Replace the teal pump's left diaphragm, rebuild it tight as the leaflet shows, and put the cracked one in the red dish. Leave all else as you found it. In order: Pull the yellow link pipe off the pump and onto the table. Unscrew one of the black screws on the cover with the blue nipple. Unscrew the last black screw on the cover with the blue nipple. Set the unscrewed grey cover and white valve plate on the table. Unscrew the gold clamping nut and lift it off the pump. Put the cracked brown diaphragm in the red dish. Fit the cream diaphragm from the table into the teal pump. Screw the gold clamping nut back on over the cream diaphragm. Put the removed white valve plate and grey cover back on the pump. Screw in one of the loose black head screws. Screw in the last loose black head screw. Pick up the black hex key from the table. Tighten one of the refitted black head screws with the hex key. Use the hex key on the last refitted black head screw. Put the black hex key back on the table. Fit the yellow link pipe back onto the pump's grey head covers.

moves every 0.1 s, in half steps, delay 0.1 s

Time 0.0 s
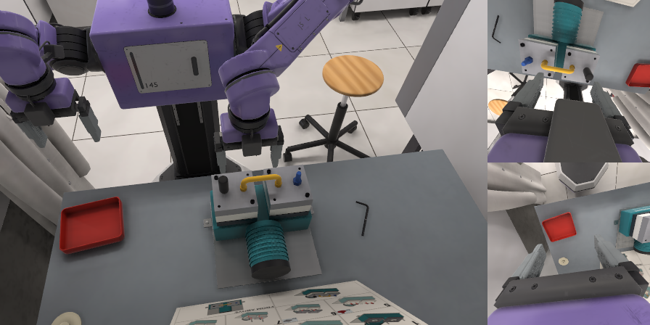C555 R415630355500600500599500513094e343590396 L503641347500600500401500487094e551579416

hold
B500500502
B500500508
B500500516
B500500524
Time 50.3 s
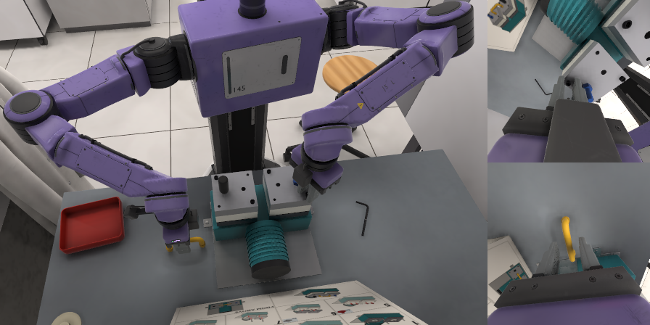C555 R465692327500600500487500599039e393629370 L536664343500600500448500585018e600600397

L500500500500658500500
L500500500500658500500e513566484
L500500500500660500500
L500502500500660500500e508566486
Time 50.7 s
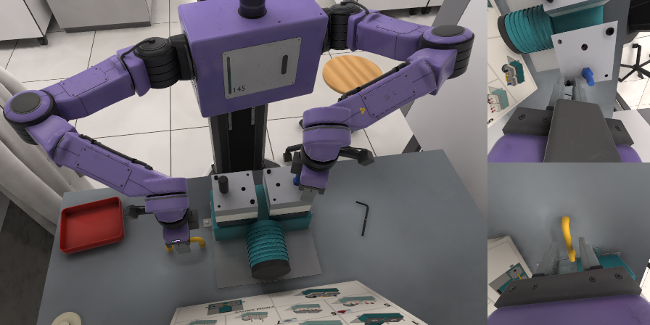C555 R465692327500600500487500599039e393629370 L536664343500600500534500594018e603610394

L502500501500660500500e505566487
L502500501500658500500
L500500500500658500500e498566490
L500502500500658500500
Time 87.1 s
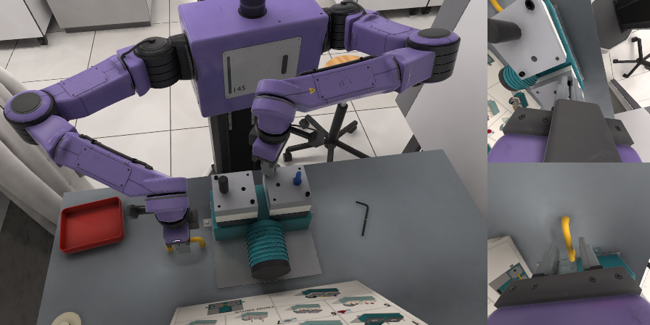C555 R465692327500600500487500599039e393629370 L515664359500600500533500594007e593606390

L500500500500340500500
L500500500500340500500e471428532
L500500500500342500500
L500500500500342500500e462432537
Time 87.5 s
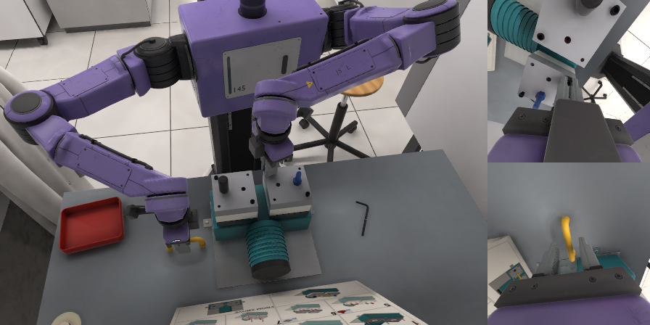C555 R465692327500600500487500599039e393630370 L515664359500600500447500585007e590594395

L500500500500342500500
L500500500500340500500e453438541
L500500500500340500500
L500500500500342500500e442444544
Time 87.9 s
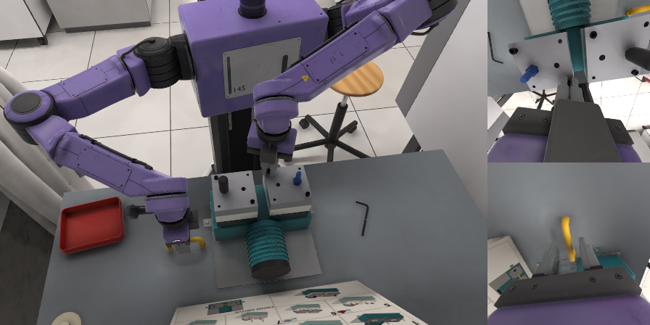C555 R465692327500600500487500599039e393630370 L515664359500600500401500511007e583583401

L500500500500342500500
L502500501500342500500e433452548
L500500500500350500500
L500500500500390500500
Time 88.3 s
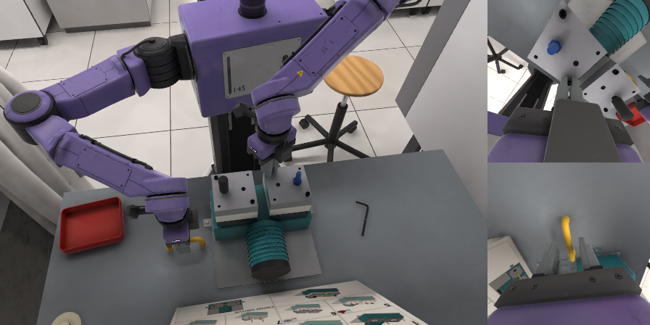C555 R465692327500600500487500599039e393630370 L515664359500600500429500429007e573574409

L500500500500438500511
hold
hold
hold
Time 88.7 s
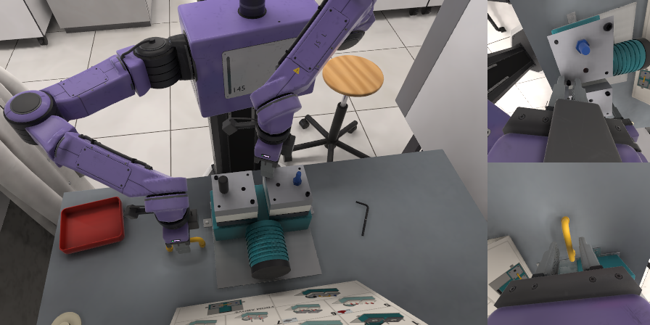C555 R465692327500600500487500599039e393630370 L515664359500600500470500405018e567570413

hold
hold
L502500501500550500500e528512481
L502500501500600500500
L500500500500640500500e566540453
